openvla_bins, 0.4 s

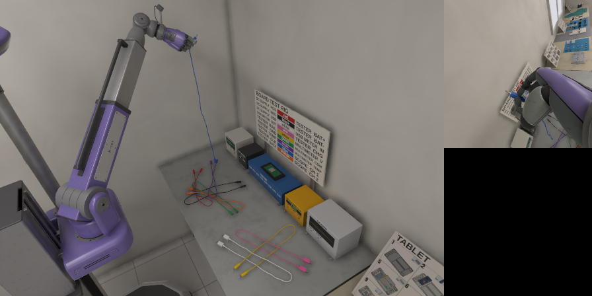R -120 -466 1224, 65 -3 76, 66 52 -54, 0, tips 17 38 104, 19 57 104, 7 33 70, -8 29 64, -17 31 56. Base. Camera 1098, -12 -81 -57

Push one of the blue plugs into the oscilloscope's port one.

128 128 128 128 128 128 0 128 128 128 128 128 128 128 128 128 128 128 128 128 128 128 128 128 128
